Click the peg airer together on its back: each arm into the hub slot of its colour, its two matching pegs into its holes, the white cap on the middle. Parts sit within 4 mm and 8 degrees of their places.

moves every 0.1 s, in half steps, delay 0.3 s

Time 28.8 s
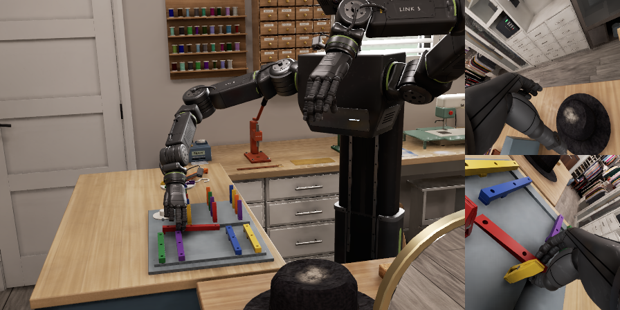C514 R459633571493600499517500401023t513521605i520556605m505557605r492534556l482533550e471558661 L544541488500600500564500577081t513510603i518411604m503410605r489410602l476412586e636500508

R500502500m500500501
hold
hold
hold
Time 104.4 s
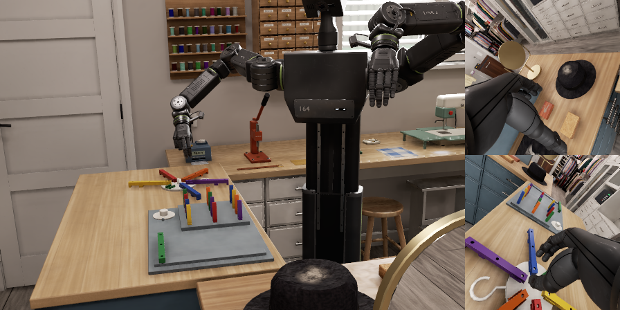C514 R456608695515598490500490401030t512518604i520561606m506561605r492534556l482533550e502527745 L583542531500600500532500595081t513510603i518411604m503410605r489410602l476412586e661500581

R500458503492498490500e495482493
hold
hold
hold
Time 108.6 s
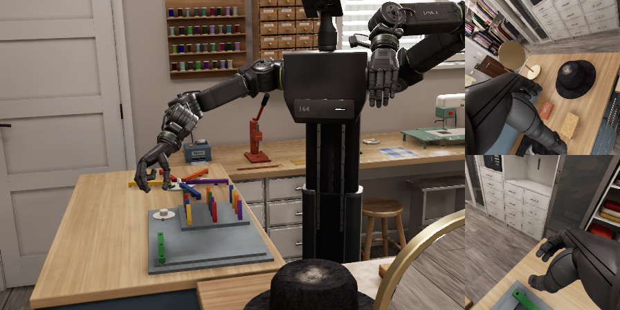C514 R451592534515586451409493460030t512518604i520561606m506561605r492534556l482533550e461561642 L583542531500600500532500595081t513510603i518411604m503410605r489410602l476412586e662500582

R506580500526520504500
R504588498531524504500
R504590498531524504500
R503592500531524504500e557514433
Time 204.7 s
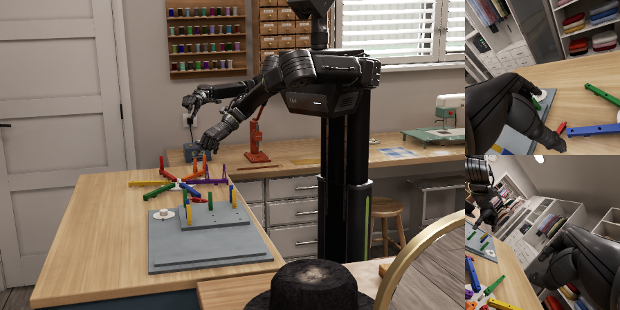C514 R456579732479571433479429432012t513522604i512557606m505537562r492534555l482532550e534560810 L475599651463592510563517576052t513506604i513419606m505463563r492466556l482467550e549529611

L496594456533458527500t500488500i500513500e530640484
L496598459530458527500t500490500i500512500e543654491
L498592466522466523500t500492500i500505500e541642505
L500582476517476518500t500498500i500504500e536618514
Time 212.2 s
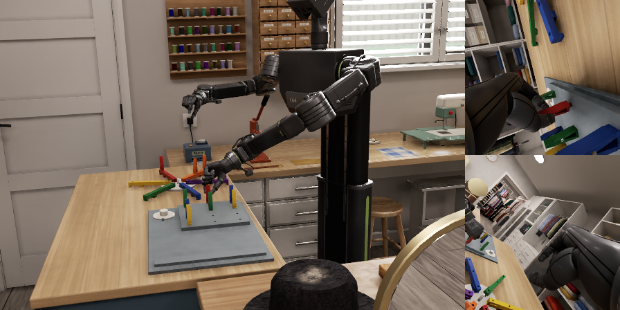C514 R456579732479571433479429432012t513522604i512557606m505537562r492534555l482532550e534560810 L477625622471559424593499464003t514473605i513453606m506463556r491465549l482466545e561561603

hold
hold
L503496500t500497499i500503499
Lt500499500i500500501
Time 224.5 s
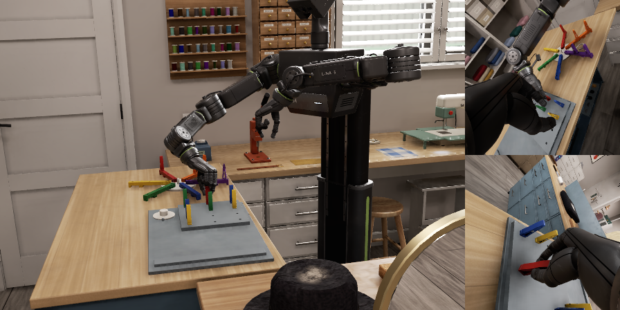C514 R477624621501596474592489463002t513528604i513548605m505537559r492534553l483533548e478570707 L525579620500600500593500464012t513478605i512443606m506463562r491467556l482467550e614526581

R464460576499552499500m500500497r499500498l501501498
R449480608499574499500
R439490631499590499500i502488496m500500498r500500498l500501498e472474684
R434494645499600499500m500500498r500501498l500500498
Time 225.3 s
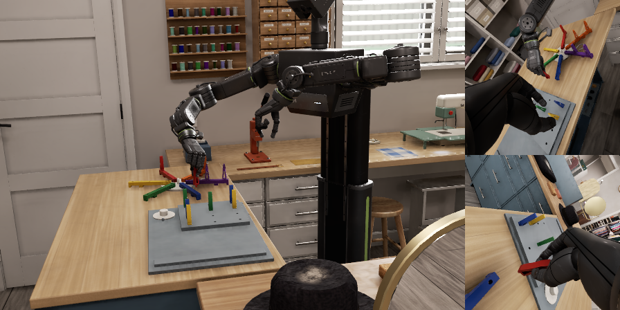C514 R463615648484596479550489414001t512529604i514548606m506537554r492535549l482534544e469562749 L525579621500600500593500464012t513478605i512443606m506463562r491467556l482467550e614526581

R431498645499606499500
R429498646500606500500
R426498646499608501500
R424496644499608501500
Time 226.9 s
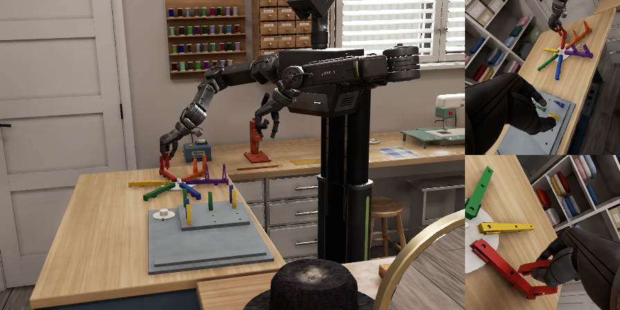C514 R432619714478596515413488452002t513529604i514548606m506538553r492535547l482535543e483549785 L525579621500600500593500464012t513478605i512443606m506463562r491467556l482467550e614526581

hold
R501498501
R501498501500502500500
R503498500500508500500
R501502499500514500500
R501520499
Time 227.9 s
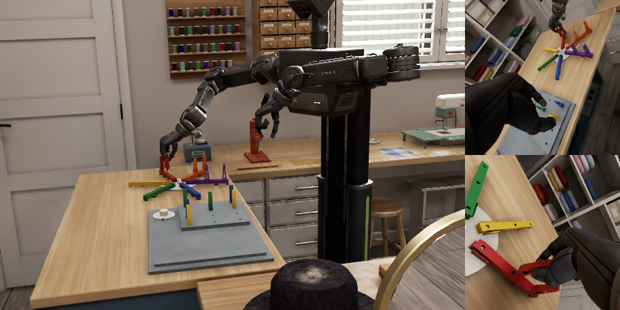C514 R431622713479596517410488457002t513529604i514548606m506538553r492535547l482535543e482552783 L525579621500600500593500464012t513478605i512443606m506463562r491467556l482467550e614526581

hold
hold
Rt503511496r500501500l500501500
hold
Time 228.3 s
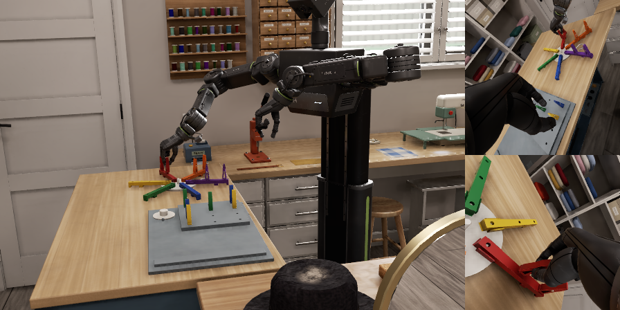C514 R432624713479596517410488458002t512529604i514548606m506538553r492535547l482535543e482553783 L525579621500600500593500464012t513478605i512443606m506463562r491467556l482467550e614526581

hold
R501502501500504500500
R501504501500508500500
R501508501
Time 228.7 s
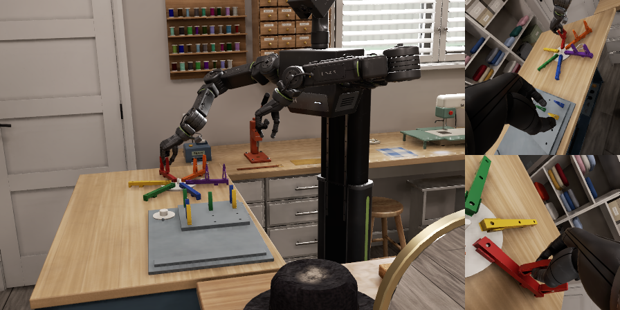C514 R432624713479596517410488458002t513529604i514548606m506538553r492536547l482535543e482553783 L525579621500600500593500464012t513478605i512443606m506463562r491467556l482467550e614526581

R501514501500506500500
R502520504500504500500
R502526504501504499500
R502528504501504499500
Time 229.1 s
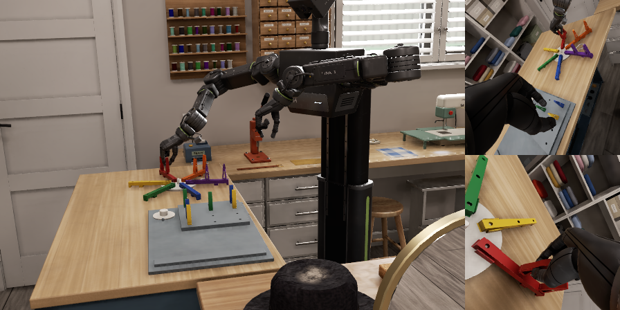C514 R431624713479596517409487461002t513529604i514548606m506538553r492536547l482535543e481554782 L525579621500600500593500464012t513478605i512443606m506463562r491467556l482467550e614526581

R500528503501504499500
Rt502510497i502487495
hold
hold
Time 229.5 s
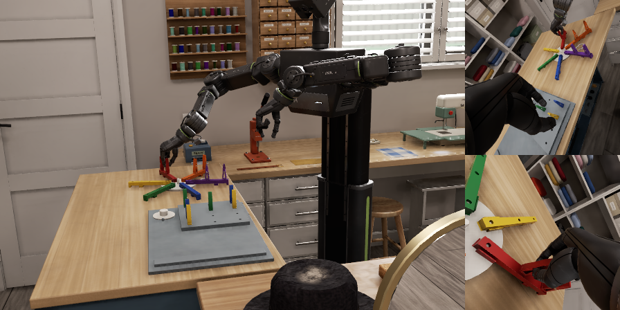C514 R432625713479596518408487463001t512530603i514549606m506538553r492536547l482535543e481555781 L526579621500600500593500464012t513478605i512443606m506463562r491467556l482467550e614526581

R502508504t502508498i501491497
R501500501t500503499i500497499
R501498501t500499500i500501500
R501496501t500498500i500501500
R501482501t500498500i500502500
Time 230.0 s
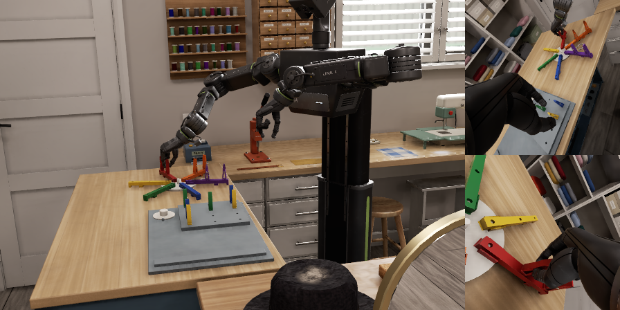C514 R432626713480596518408488464002t511529603i514549606m506538553r492536547l482535543e481556781 L526579620500600500593500464012t513478605i512443606m506463562r491467556l482467550e614526581

R503464503t501498500i500502500
R501436501t501495500i500506500m500500501r500499501l500499501
R504418501t501495501i499506500m500499504r500500503l500500502
R503420500m500499503r500498505l500499503
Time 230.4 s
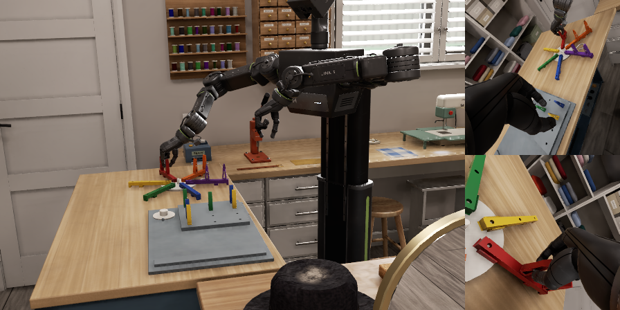C514 R431624713480596519408488464006t511526603i514551606m506538553r492536547l482535543e481555782 L525579621500600500593500464012t513478605i512443606m506463562r491467556l482467550e614526581

R503432500t500499501m500498505r500499503l501498505
R501458501t501501500r500498503
Rt501501500m500499504r500499503l500500502
Rm500500502l500500501
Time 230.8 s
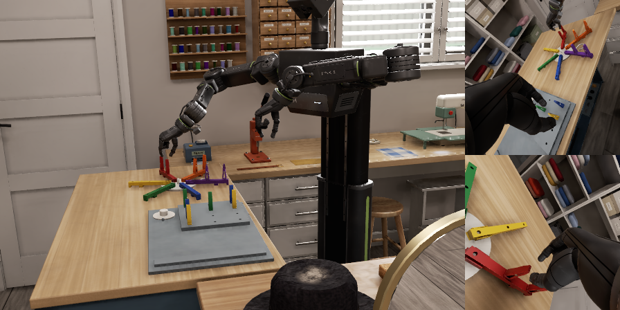C514 R432614713480596518408488463013t512521604i513556606m506537556r492535551l481535545e482551784 L525579621500600500593500464012t513478605i512443606m506463562r491467556l482467550e614526581

Rm500500502l500500501
Rm500500502r500500502
Rl500500501
Rm500501501
hold
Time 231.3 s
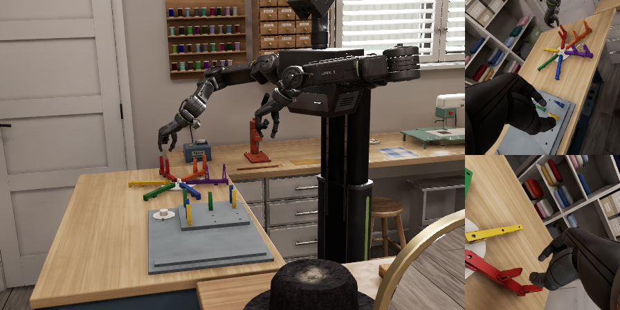C514 R431610713480596518408488463012t513522604i513557606m506536562r492534556l482533549e482548784 L525579621500600500593500464012t513478605i512443606m506463562r491467556l482467550e614526581

R504498498
hold
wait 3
B501500503
B503500511
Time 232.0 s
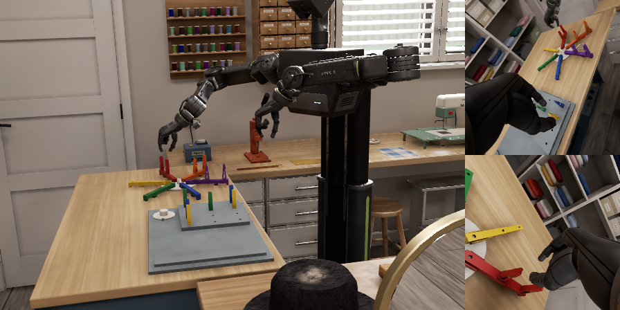C514 R432610713480596518408488463012t513522604i513557606m506536562r492534556l482533550e482549784 L525579621500600500593500464012t513478605i512443606m506463562r491467556l482467550e614526581

B505500524
R501500499 B508499537
B511499550
B514500560
B516500568
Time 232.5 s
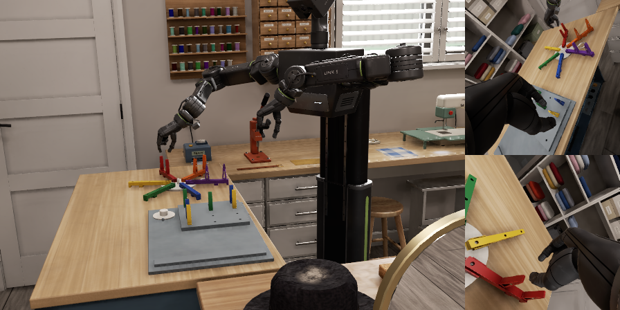C514 R431610708480596518409488461012t513522604i513557606m506536562r492534556l482533550e479549780 L527579619500600500594500467012t513478605i512443606m506463562r491467556l482467550e617526581

B517500574
B518500579
B519500582
B519500581
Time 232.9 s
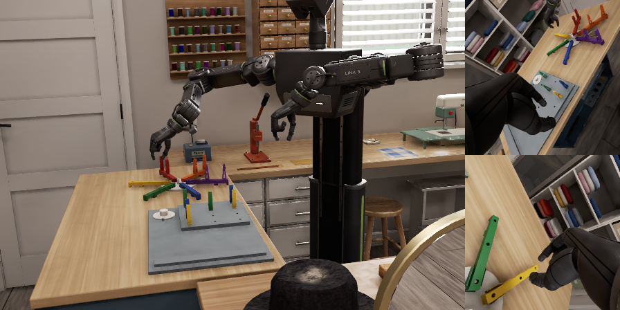C514 R429610674477596514418488444012t513522604i513557606m506536562r492534556l482533550e461549750 L540579604500600500599500485012t513478605i512443606m506463562r491467556l482467550e638526586

B518500579
B517500574
B515499567
B513500558
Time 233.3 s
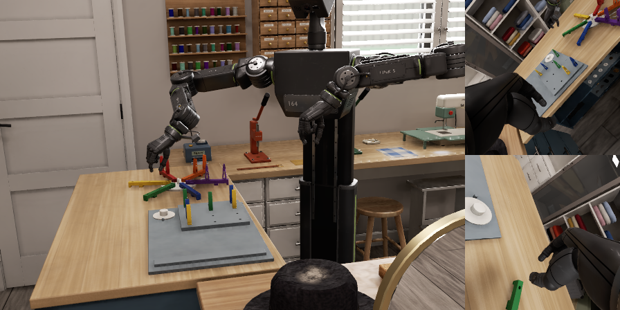C514 R434610638474596509431488429012t513522604i513557606m506536562r492534556l482533550e451549724 L557579592500600500600500505012t513478605i512443606m506463562r491467556l482467550e655526592

B511500548
B508500536
B505499523
hold
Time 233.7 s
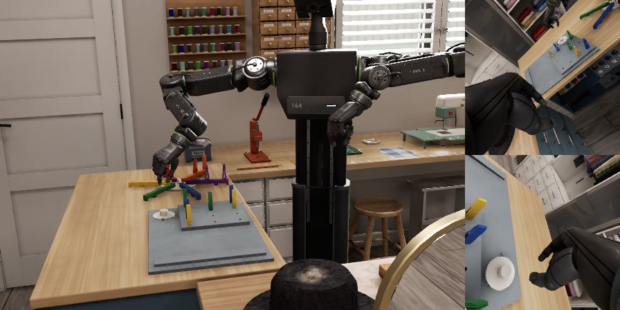C514 R448610602473596503447488416012t513522604i513557606m506536562r492534556l482533550e446549687 L578579583500600500597500526012t513478605i512443606m506463562r491467556l482467550e674526605

hold
hold
R503498503500496500500 B500500501
R510498504500490500500
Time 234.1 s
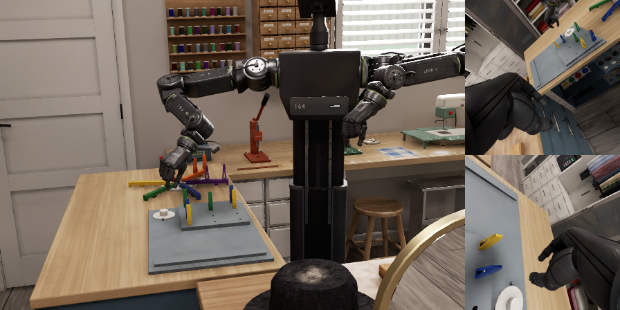C514 R453610593473596502452488413012t513522604i513557606m506536562r492534556l482533550e446549680 L584579582500600500595500532012t513478605i512443606m506463562r491467556l482467550e677526608

R522498509500474500500
R533498517500456500500
R547498526500434500500
R558498531500416500500
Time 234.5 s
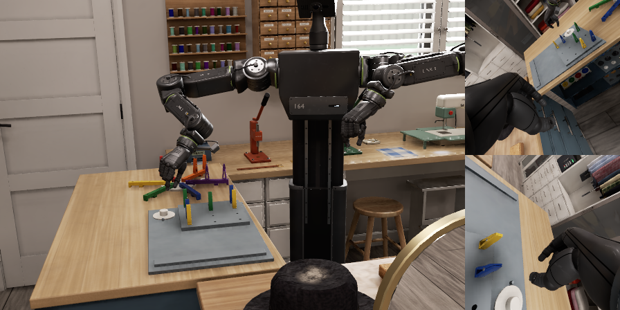C514 R453610593473596501454488412012t513522604i513557606m506536562r492534556l482533550e446548680 L583579582500600500595500532012t513478605i512443606m506463562r491467556l482467550e677526608

R567498536500404500500
R573498536499396499500
R571500537500396497500
R570500536500398497500
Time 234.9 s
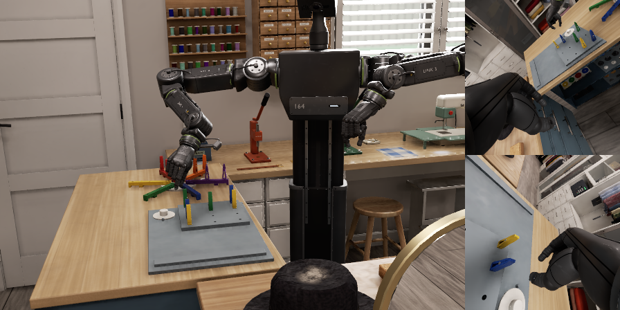C514 R460610596474596492488488401012t513522604i513557606m506536562r492534556l482533550e445540688 L583579582500600500595500532012t513478605i512443606m506463562r491467556l482467550e677526608

R563498532500408497500
R555496525497418497500
R551496521497424497500
R555496523497418497500
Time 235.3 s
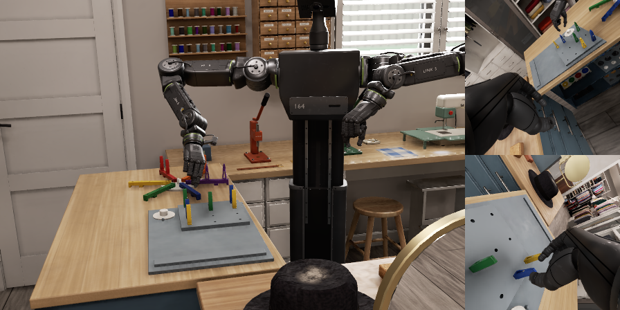C514 R472611602483597481543490410012t513522604i513557606m506536562r492534556l482533550e446534692 L583579582500600500595500532012t513478605i512443606m506463562r491467556l482467550e677526608

R565496526497408497500
R572494530497398497500
R575494530498394496500
R571496529500398497500
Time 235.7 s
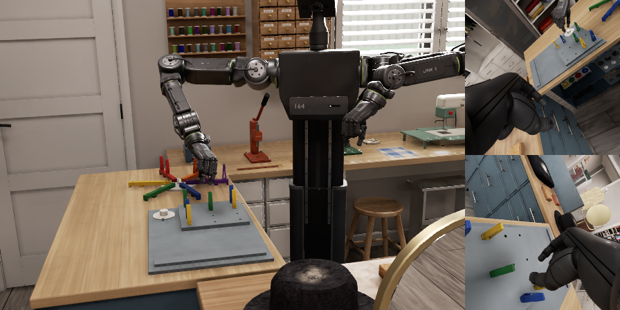C514 R480611605493597475577490437012t513522604i513557606m506536562r492534556l482533550e445534691 L583579582500600500595500532012t513478605i512443606m506463562r491467556l482467550e677526608

R564502528500408497500
R549514523501426499500
R536528516500448500500
R520532510500468500500
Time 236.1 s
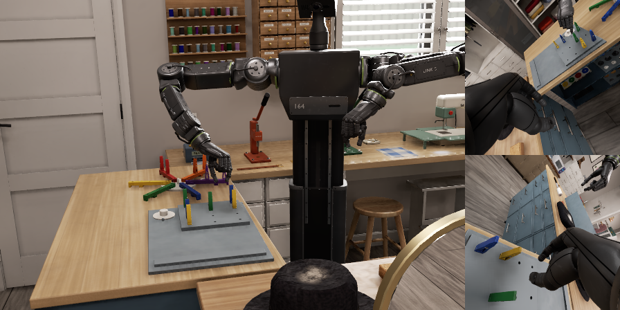C514 R490610609507596474597488481012t513522604i513557606m506536562r492534556l482533550e445541688 L583579582500600500595500532012t513478605i512443606m506463562r491467556l482467550e677526608

R510528507
R504518504
hold
hold
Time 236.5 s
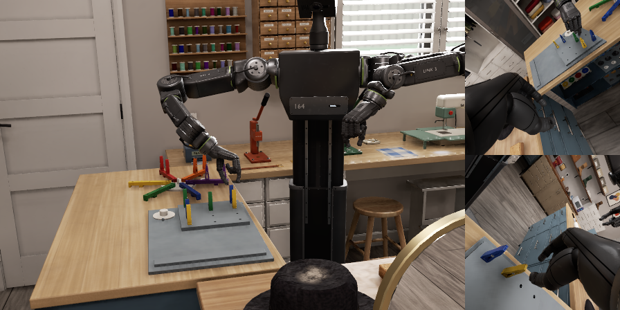C514 R497613612516596478598487515012t513522604i513557606m506536562r492534556l482533550e446550682 L583579582500600500595500532012t513478605i512443606m506463562r491467556l482467550e677526608

hold
R501516501
R501530501
R500542503500502503500
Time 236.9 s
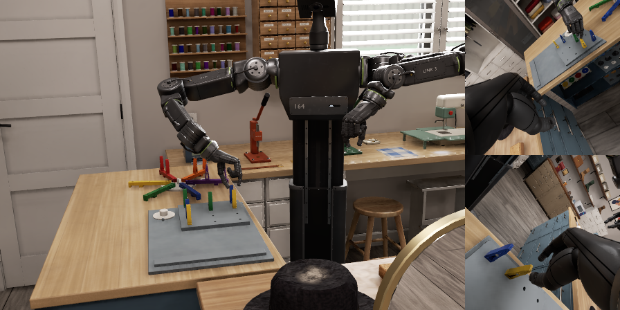C514 R498616612517596478598487517012t513522604i513557606m506536562r492534556l482533550e446552681 L583579582500600500595500532012t513478605i512443606m506463562r491467556l482467550e677526608

R500542503
R502536504
R503526503
R501516501
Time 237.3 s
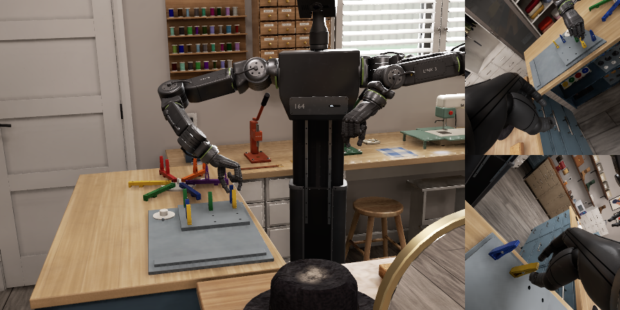C514 R498620612516596478598487517012t513522604i513557606m506536562r492534556l482533550e447554680 L583579582500600500595500532012t513478605i512443606m506463562r491467556l482467550e677526608

hold
hold
hold
hold
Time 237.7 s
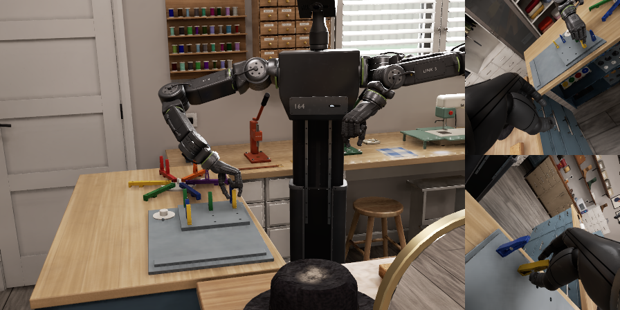C514 R498625612515596478598488516012t513522604i513557606m506536562r492534556l482533550e447557680 L583579582500600500595500532012t513478605i512443606m506463562r491467556l482467550e677526608

R502500504t500505500i500493500
hold
R503502503i501493500
Rt500504500i501493500
Rt500504500i501493500
Rt500501500i500496499
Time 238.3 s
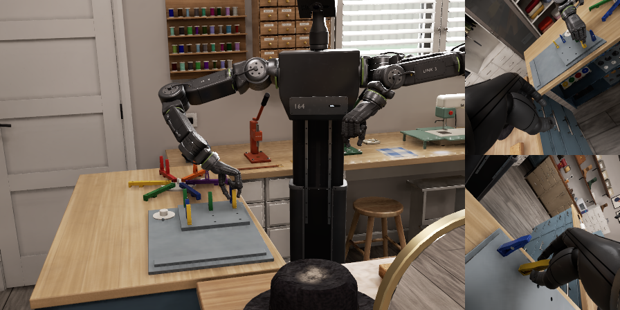C514 R498625612515596478598488516005t513526604i513551606m506536562r492534556l482533550e447557680 L583579582500600500595500532012t513478605i512443606m506463562r491467556l482467550e677526608

R501498501t500505498i501492497r500500499
R500496503t501510496i502489495m500500498r500500497l501500498
R500488503t501513496i502488495m500500497
R500476503t501513496
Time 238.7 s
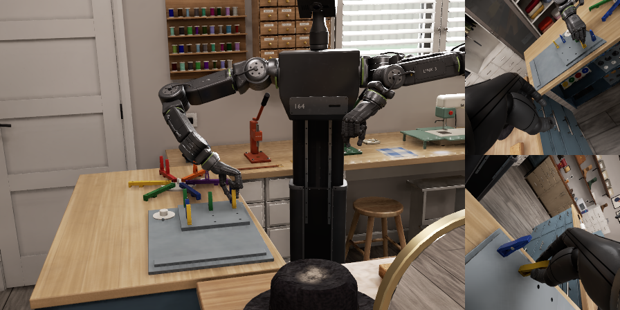C514 R498625612515596478598488516003t513527605i513548607m506536562r492534556l482533550e447557680 L583579582500600500595500532012t513478605i512443606m506463562r491467556l482467550e677526608

R501450501t501513496i502488496m500500497r500500498l500500498
R499424504500502500500r500500498
R491404510500506500500m500500497r500500498l500500498
R474400523500514500500
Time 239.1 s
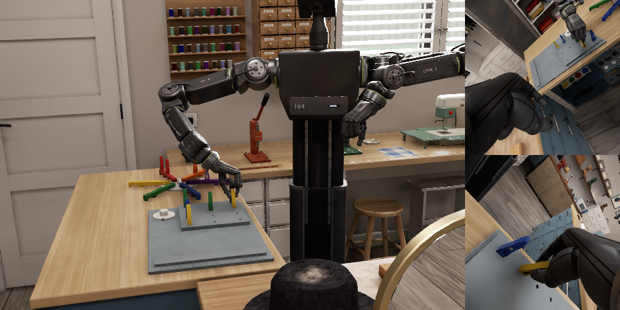C514 R498624612515596478598488516002t513527604i513547605m506536559r492533553l482533548e447556680 L583579582500600500595500532012t513478605i512443606m506463562r491467556l482467550e677526608

R449420545500528500500m500500497r500500498l500501498
R423446568500542500500
R397472588501556499500
R378486600500564500500t502513496m500501498r500501498l500501498e538356596
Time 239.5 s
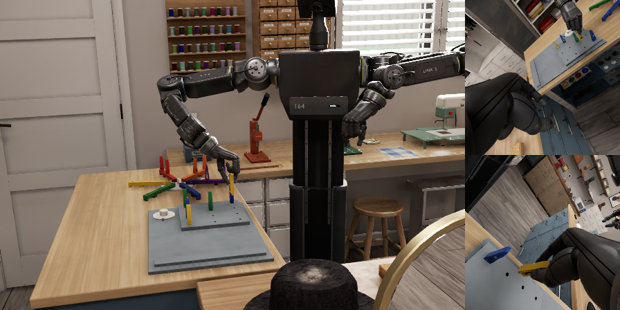C514 R495609614514596478599489512002t513528604i513547606m506537556r492533551l482533546e445543686 L583579582500600500595500532012t513478605i512443606m506463562r491467556l482467550e677526608

R366494608500570500500e547402612
R362496612499572501500e554448629
R363498614500574500500e558488638
R365500615500574500500r499501499e564514638
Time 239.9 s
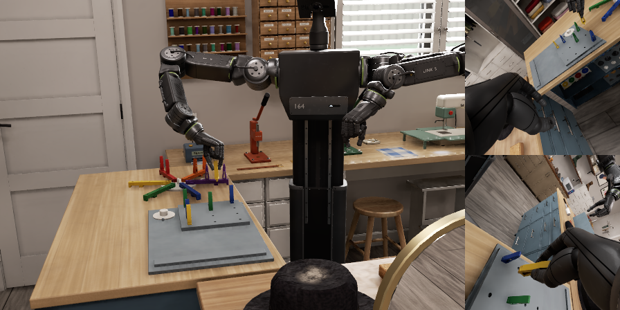C514 R479604627508596475598488483002t513528604i513547606m506537554r492534548l482535543e450519701 L583579582500600500595500532012t513478605i512443606m506463562r491467556l482467550e677526608

R367502615500574500500e568536631
R369502613500572500500e570552619
R367502612503572500500e568564604
R367502612503572500500e564568587
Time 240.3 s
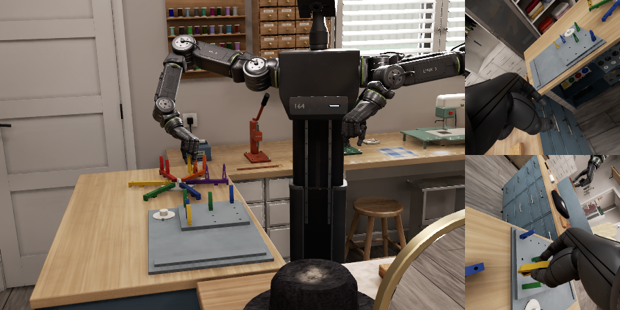C514 R457604645496596473583488446002t513528604i513547606m506538553r492535547l482535543e460518723 L583579582500600500595500532012t513478605i512443606m506463562r491467556l482467550e677526608

R366500611503572500500e552550562
R366502611501574499500e541544545
R366508611501572501500e528538528
R368518608501572501500
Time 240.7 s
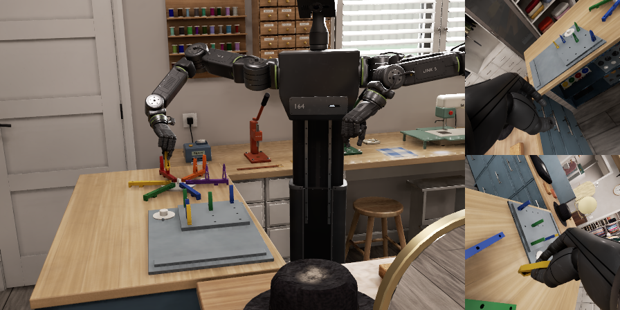C514 R438604661488596476560488421002t513528604i513547606m506538553r491535547l482535543e468526736 L583579582500600500595500532012t513478605i512443606m506463562r491467556l482467550e677526608

R381536597501564501500e503552505 Le499504499
R397552582501556501500e493564496
R425564559501540501500
R451566537501526501500
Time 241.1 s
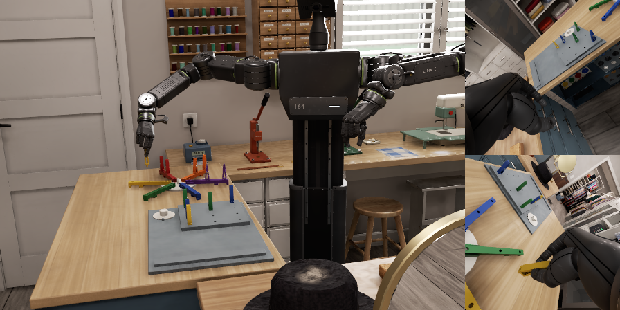C514 R414606681479596483519487403002t513528604i513547606m506538553r491535547l482535543e474535742 L583579582500600500595500532012t513478605i512443606m506463562r491467556l482467550e677526608

R474550517
R489532506
R499514501
hold
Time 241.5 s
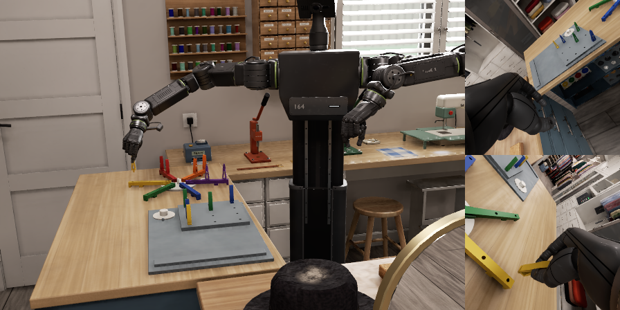C514 R402616691476596488498487401002t513528604i513547606m506538553r491535547l482535543e473545740 L583579582500600500595500532012t513478605i512443606m506463562r491467556l482467550e677527608

hold
hold
hold
hold
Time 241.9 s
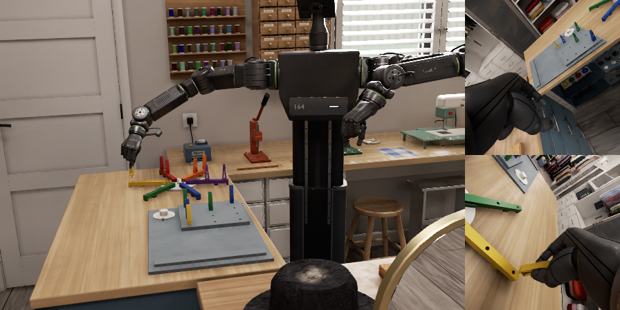C514 R401619691476596489496488401002t513528604i513547606m506538553r491535547l482535543e472546740 L583579582500600500595500532012t513478605i512443606m506463562r491467556l482467550e677527608

R501498499
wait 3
R504498498501506501500
R505500497503510503500
R505520497
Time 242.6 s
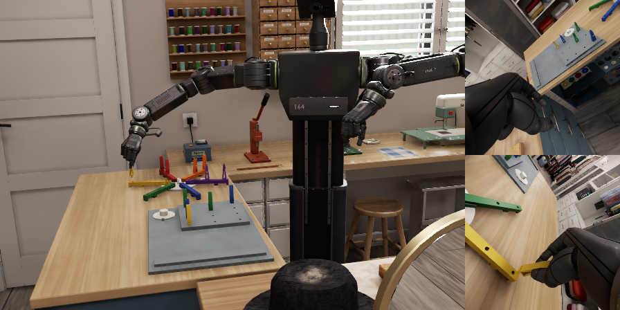C514 R401619691476596489496488401002t513528604i513547606m506538553r491535547l482535543e472546740 L583579582500600500595500532012t513478605i512443606m506463562r491467556l482467550e677527608

R504538498503506503500
hold
R501518501
hold
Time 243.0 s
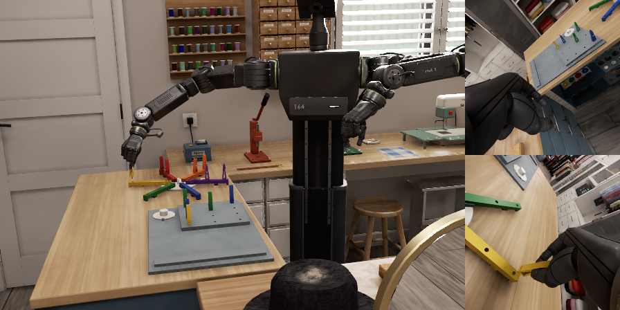C514 R401622690474596492492489401002t513528604i513547606m506538553r491535547l482535543e473546740 L583579582500600500595500532012t513478605i512443606m506463562r491467556l482467550e677527608

R501500501
R501500501
hold
hold
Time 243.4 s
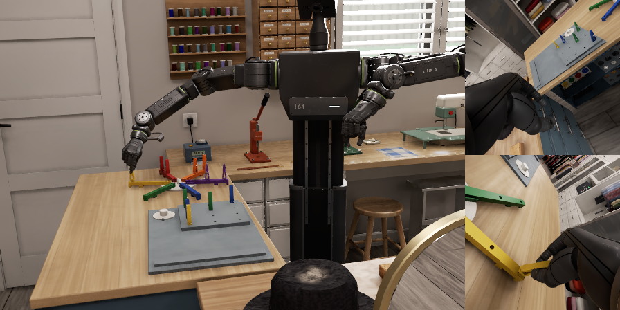C514 R401624690474596492492490401002t513528604i513547606m506538553r491535547l482535543e472548740 L583579582500600500595500532012t513478605i512443606m506463562r491467556l482467550e677527608

R501502501496502499500
R500504503491504498500
R500508503491506498500
R500514503
R499520501497506500500
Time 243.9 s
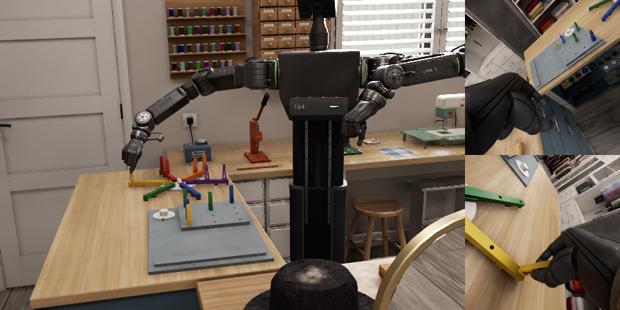C514 R401624690474596492491489401002t513528604i513547606m506538553r491535547l482535543e472548740 L583579582500600500595500532012t513478605i512443606m506463562r491467556l482467550e677527608

R499526501
R499526501500504500500
R497524503t504511497i502487495r500501500e505524497
R497520503
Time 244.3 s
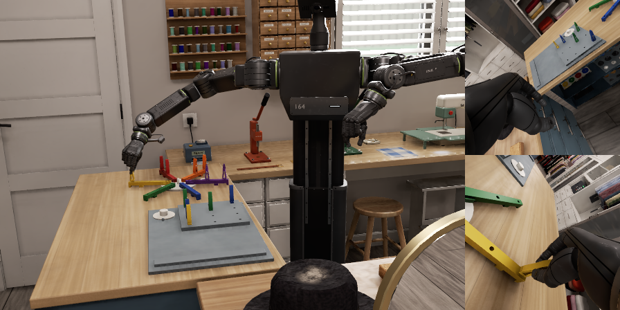C514 R401625690474596489488486402002t511529604i513548606m506538553r491535547l482535543e473550740 L584579582500600500595500532012t513478605i512443606m506463562r491467556l482467550e677527608

hold
Rt503511497i503486495
hold
hold
